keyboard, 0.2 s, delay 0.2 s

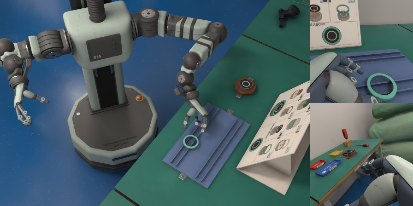R -414 1090 791, 79 45 -41, -44 -5 -90, 81, tips 13 -10 103, 18 89 104, 3 90 105, -11 90 102. L 140 1261 826, -31 65 -69, -91 -1 41, 34, tips 12 -8 105, 13 -71 105, 6 -37 63, -8 -34 55. Base. Camera 2089, -1 80 60, 100 1 0

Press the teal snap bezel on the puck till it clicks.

L> a3 f4 s13
